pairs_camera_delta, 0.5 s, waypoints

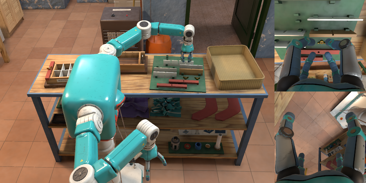R 47 312 1208, 3 76 65, 5 -65 75, 126, tips 0 -73 123, 72 0 123, 0 72 123, -72 0 123. L 338 -223 1917, 3 76 66, 79 -42 45, 35, tips 0 24 123, 24 0 123, 0 -24 123, -24 0 123. Base. Camera 1240, -4 -76 -65

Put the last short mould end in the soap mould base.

R: position x=-1 y=+0 z=+0 rotation rx=+0.0 ry=+0.1 rz=-0.1 index index_x=+0 index_y=+0 index_z=+0 ring ring_x=+0 ring_y=+0 ring_z=+0 | L: position x=-2 y=+0 z=+0 rotation rx=+0.0 ry=-0.1 rz=+0.1 grip=+1 thumb thumb_x=+0 thumb_y=+0 thumb_z=+0 index index_x=+0 index_y=+0 index_z=+0 middle middle_x=+0 middle_y=-1 middle_z=+0 ring ring_x=+0 ring_y=+0 ring_z=+0 | base forward=+44 left=+0 turn_left=-0.5
